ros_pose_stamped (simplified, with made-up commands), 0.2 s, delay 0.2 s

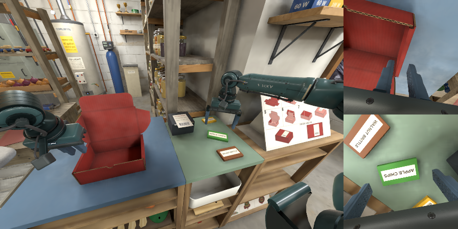R 456 -394 89, 0 1 -100, 60 80 1, 110. L 477 178 102, 35 -3 -93, 9 100 0, 24. Base. Camera 114 -31 406, 81 -29 -51, -34 -94 0
right_pose: {position: {x: 0.4559, y: -0.3939, z: 0.0890}, orientation: {x: 0.318, y: 0.948, z: 0.006, w: 0.001}}
right_gripper: {position: 0.1100}
left_pose: {position: {x: 0.4770, y: 0.1779, z: 0.1023}, orientation: {x: 0.044, y: 0.983, z: -0.009, w: 0.181}}
left_gripper: {position: 0.0244}
base: {forward: 0.0000, left: 0.0000, turn_left: 0.000}

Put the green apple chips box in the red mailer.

right_pose: {position: {x: 0.4570, y: -0.4036, z: 0.0559}, orientation: {x: 0.327, y: 0.945, z: 0.005, w: -0.002}}
left_pose: {position: {x: 0.4771, y: 0.1780, z: 0.1021}, orientation: {x: 0.044, y: 0.983, z: -0.009, w: 0.181}}
base: {forward: 0.0000, left: 0.0001, turn_left: 0.000}
